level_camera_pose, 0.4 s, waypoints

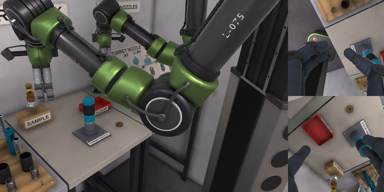R -146 338 910, 0 100 0, 32 0 -95, 92, tips 0 -55 146, 12 54 147, -12 54 147. L -253 298 569, 0 100 0, -32 0 95, 28, tips 0 23 145, 12 -22 146, -12 -22 147. Base. Camera 602, 3 46 89, 100 -6 0
R463585478500600500532500405092t500500500i500500500m500500500 L437575392500600500468500595028t500500500i500500500m500500500 B500500500

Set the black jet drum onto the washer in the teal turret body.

R463585478499600500532500405092i500499500 L437575392500600500468500595027m500499500 B528482499
